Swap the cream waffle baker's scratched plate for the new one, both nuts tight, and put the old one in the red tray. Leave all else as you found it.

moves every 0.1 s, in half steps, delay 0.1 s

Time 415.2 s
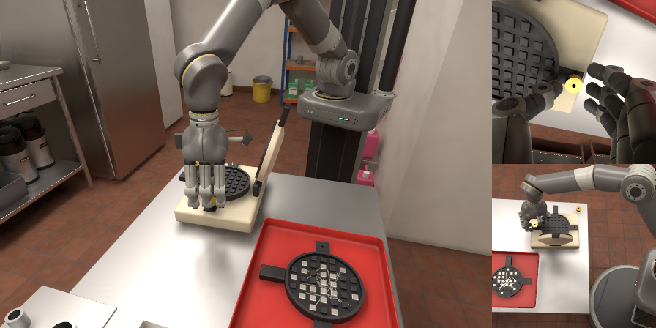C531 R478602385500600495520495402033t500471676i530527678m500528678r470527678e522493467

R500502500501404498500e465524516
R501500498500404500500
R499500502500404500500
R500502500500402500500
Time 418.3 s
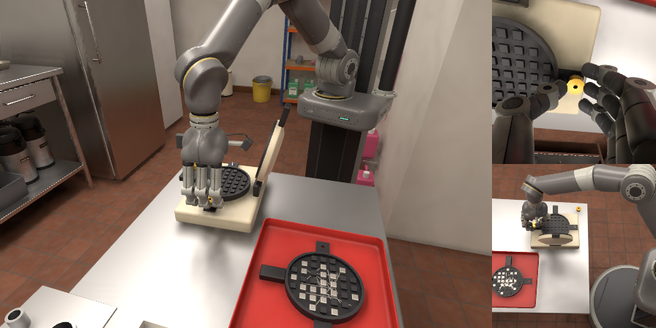C531 R478604386498600495468494406022t500478675i530518677m500524678r470518677e526491465

R505500497498598499500
R504502495500600500500
R504502495500602500500i500499500
R501502496500604500500t500505498
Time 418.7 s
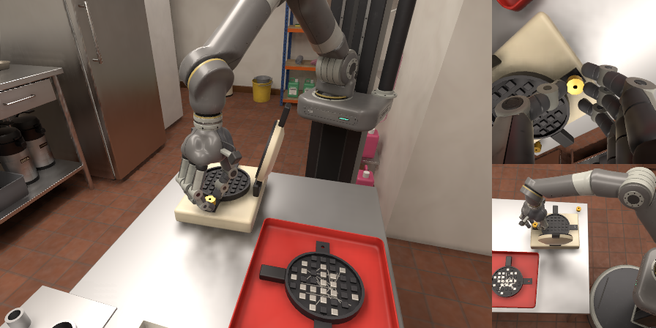C531 R478604386495600497411494455022t500478675i530518677m500524678r470518677e532490459

R501502496500604500500
R499502494500604500500
R498502496500606500500t500505499m500493498
R498502496500608500500
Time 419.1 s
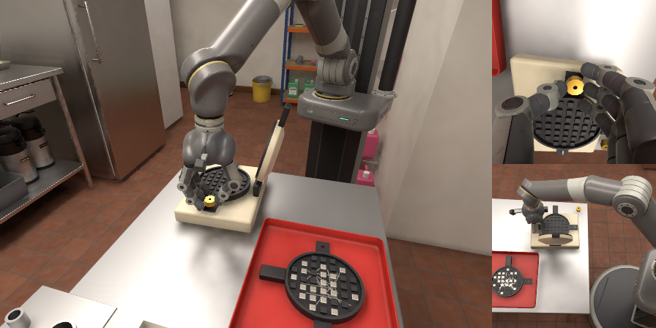C531 R478604385495600501406495534022t500478675i530518677m500524678r470518677e538492453

R497500498500608500500e511514476
R497502498500608500500
R496502499500608500500
R496502499500608500500
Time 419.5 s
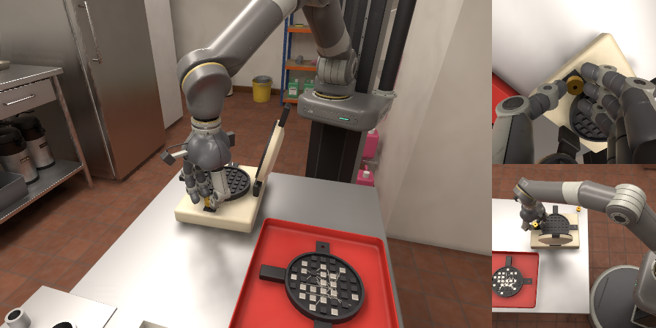C531 R478604384498600504473495596022t500478675i530518677m500524678r470518677e541495447

R496502502500608500500r500499500
R496502502500578500500t500502499m500496499
R499502502500534500500t500499500m500501500r500501500
Rt500498500i500502500m500502500r500502500
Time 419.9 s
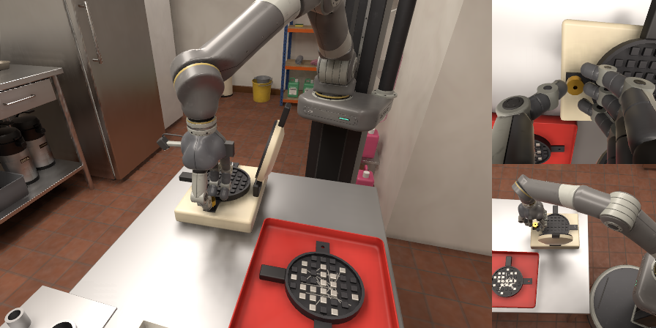C531 R478604384501600504529496596023t500477675i530518677m500524678r470518677e543497444

Rt500497500i500504500m500503500r500504500
Rt500496500i500505500m500504500r500505500
Rt500496500i500504500r500505500
Ri500504500m500500499
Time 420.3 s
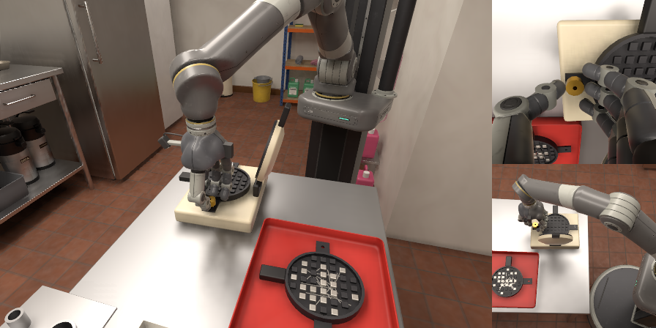C531 R478604385501600504529496596031t500474676i530522677m500528678r470523677e543497444

Rt500497500i500504501m500499500r500503501
R500496500500472500500i500504501r500503501
R500490503500430500500
R500488503500406500500
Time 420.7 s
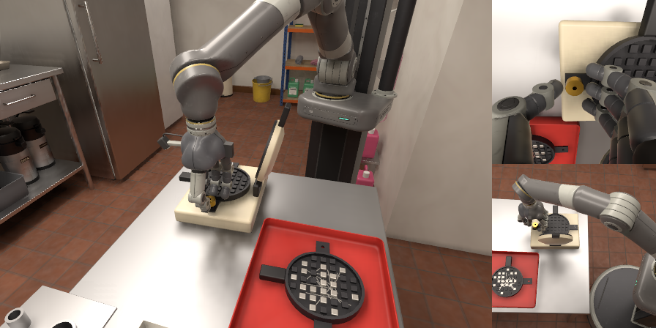C531 R478604385500600505513495599033t500471676i530526678m500528678r470526677e543496446

R502494501500400500500
R502500501500400500500
R500500500500400500500e479488527
R500498500500400500500i500501500r500501500
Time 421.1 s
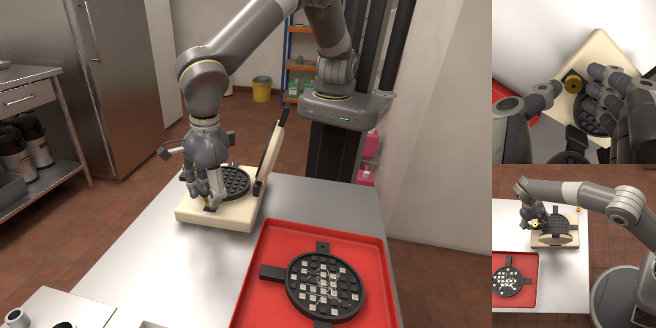C531 R478602385497600504440495580033t500471676i530527678m500527678r470526678e539493451

R500500500500400500500
R500500500500400500500
R500500503500400500500
R500502503500400500500
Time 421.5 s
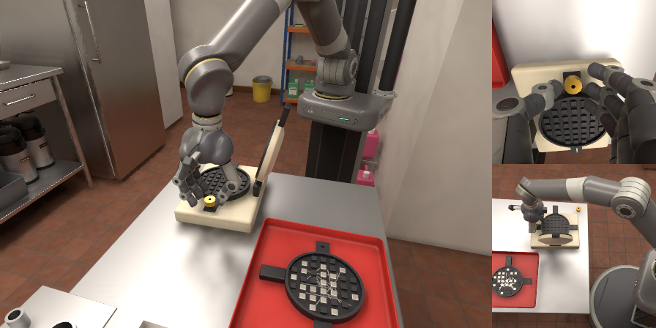C531 R478602385495600501401495514033t500471676i530527678m500527678r470527678e535491456

R502506501500402500500
R502510501500428500500
R500512500500468500500m500499500
R502510501t500504500i500496500m500495500r500496500
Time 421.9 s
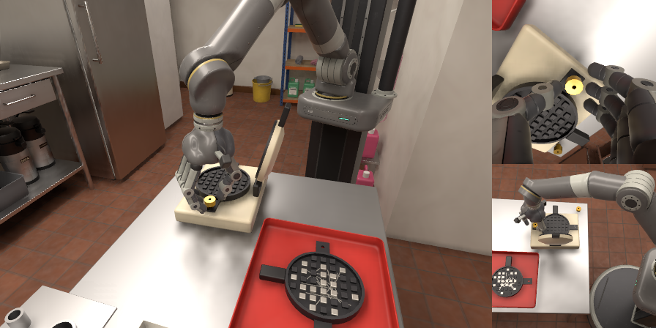C531 R478604385495600497412494453033t500471676i530527678m500527678r470527678e531491460

hold
R500500500t500504500i500496500m500495500
Rt500504500i500496500m500499500r500496500
Rt500501500i500501500r500501500
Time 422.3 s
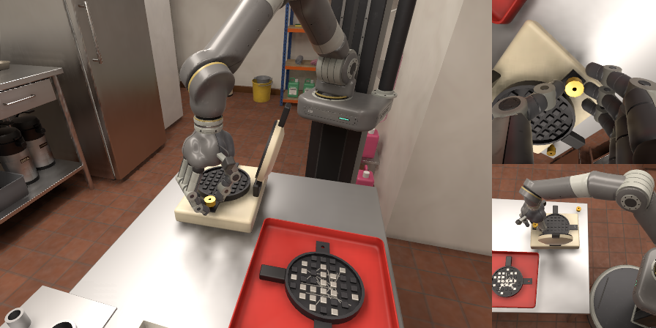C531 R478605385495600498412495453025t500475676i530522678m500524678r470522678e531491459

Rt500503499i500499500m500498499r500499500
Rt500505498i500499499m500496498r500499499
Rt500506498i500497499m500495498r500498499
Rt500506498i500497499m500495499r500497499
Rr500498500
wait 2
R500500500500544500500t500507498i500498500m500493498r500498500
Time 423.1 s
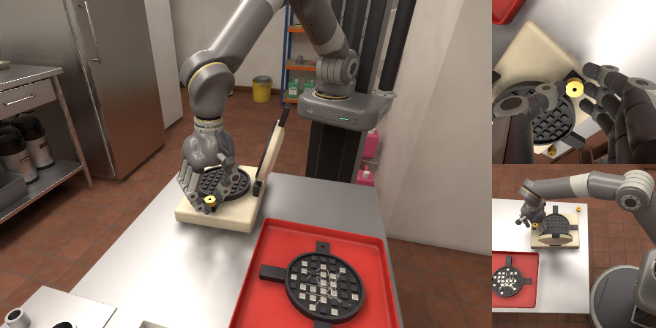C531 R478605385495600498412495453023t500476675i530520677m500523678r470520677e531491459

R501500498500584500500t500512496i500496499m500491497r500496499
R500498497500562500500t500513495i500496499m500490497r500496499
R498498499500522500500t500513496i500496499m500489497r500496499
Rm500488497
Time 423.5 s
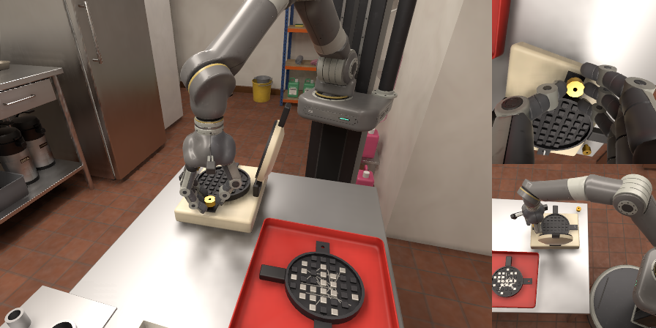C531 R478605385495600500400495493022t500478675i530516676m500523678r470517676e534491456

hold
Rt500510496m500490497
Rt500504499m500496499r500499500
Rt500499500i500501500m500501500r500501500
Rt500498500i500503500m500502500r500502500
Rt500497499i500505500m500503499r500504500
Rt500496499i500506500m500504499r500505500
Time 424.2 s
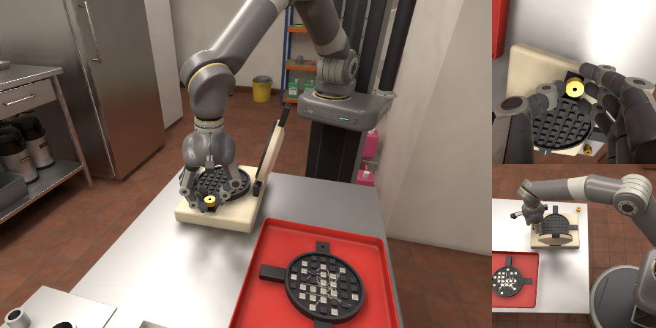C531 R478605385495600500400495493028t500475675i530518676m500526678r470519676e534491456

Rm500502500
hold
Rt500499500i500503501r500504500
Rt500499501i500504502r500504501
Rt500498501i500505502r500504501
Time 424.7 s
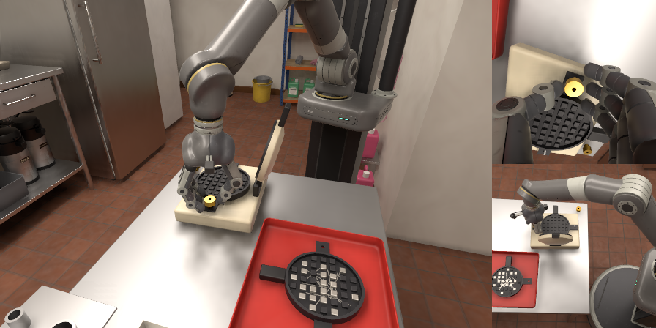C531 R478605385495600500400495493032t500473675i530522676m500528678r470523676e534491456

Rr500503501
Rr500502501
hold
Ri500501500
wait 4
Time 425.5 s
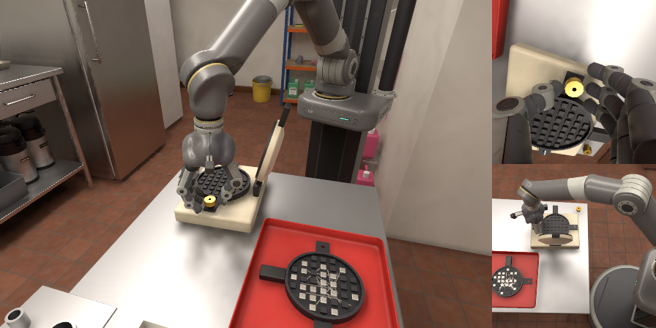C531 R478605385495600500400495493033t500471676i530527678m500528678r470527678e534491456

hold
hold
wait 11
R500492500t500495500i500505500m500504500r500505500
R500484500
